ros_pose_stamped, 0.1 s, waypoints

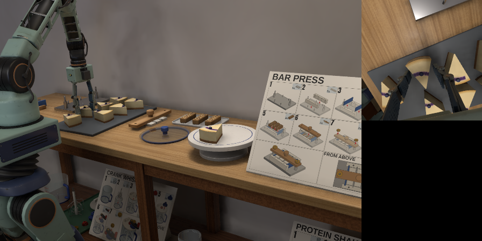R 505 261 51, 0 -1 -100, 100 -8 0, 64. Base. Camera -711 -1234 538, 75 60 -29, 61 -79 -8
pose: {position: {x: 0.5053, y: 0.2605, z: 0.0507}, orientation: {x: 0.735, y: 0.678, z: -0.003, w: 0.001}}
gripper: {position: 0.0641}
base: {forward: 0.0000, left: 0.0000, turn_left: 0.000}

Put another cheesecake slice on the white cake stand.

pose: {position: {x: 0.5058, y: 0.2609, z: 0.0427}, orientation: {x: 0.736, y: 0.677, z: -0.001, w: 0.001}}
base: {forward: 0.0000, left: 0.0003, turn_left: 0.000}
